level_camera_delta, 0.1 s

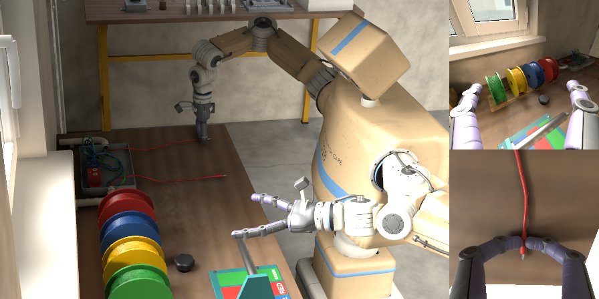R -31 1092 1999, 0 100 1, -20 -1 98, 3, tips 0 -10 129, 0 9 129. L 85 841 1223, -93 22 29, 30 1 95, 126, tips 0 75 146, 0 -74 147. Base. Camera 1090, 2 49 87, 100 -4 0

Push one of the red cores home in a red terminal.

R496485496498504507497t500514490i500478484 L500500500 B500500500
